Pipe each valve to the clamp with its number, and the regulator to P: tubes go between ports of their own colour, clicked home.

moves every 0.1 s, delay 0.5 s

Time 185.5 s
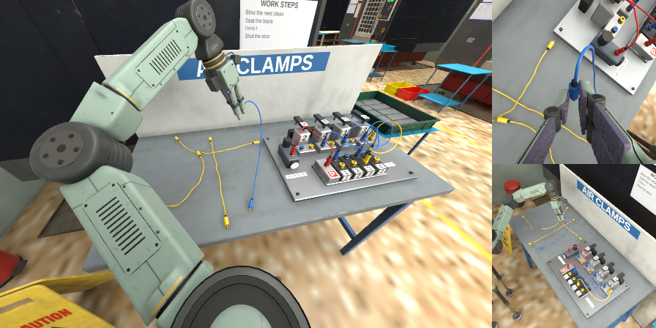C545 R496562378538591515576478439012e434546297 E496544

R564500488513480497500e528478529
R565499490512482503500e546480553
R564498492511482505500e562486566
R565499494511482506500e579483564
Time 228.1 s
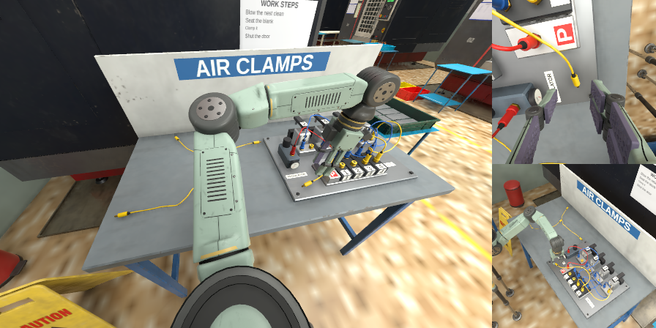C545 R562593345483598499505500400045e485545328 E496544

R495526499502486511500
R496524499501493506500
R497519499
R498514499
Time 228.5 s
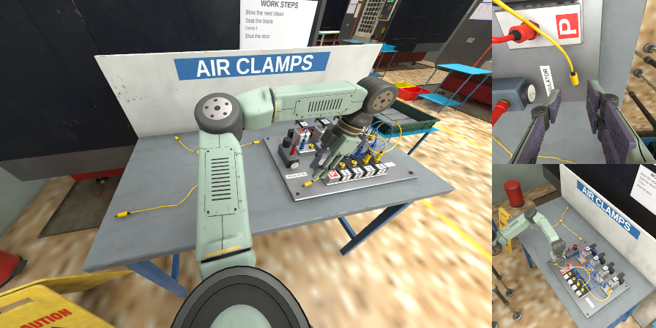C545 R560598344473596495517500402031e487546328 E496544

R499508500
R500504500500500500476
R500502500
hold
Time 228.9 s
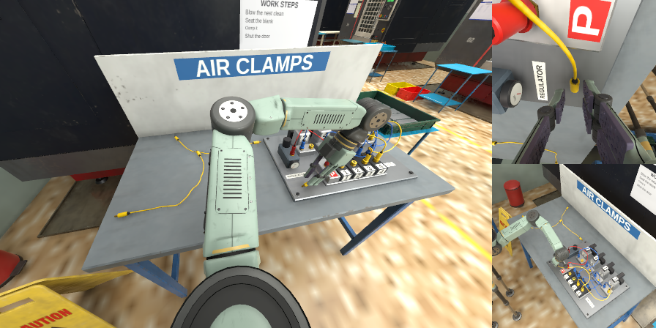C545 R558608344461592491534505406024e494548330 E496544

hold
hold
hold
hold
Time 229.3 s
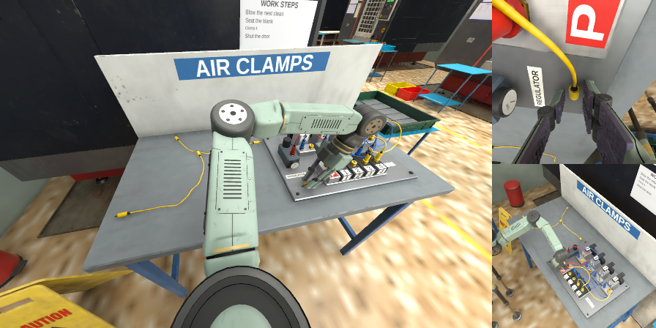C545 R558612344461592491534505406023e493550331 E496544

hold
R500499500
R500495500
R500489500
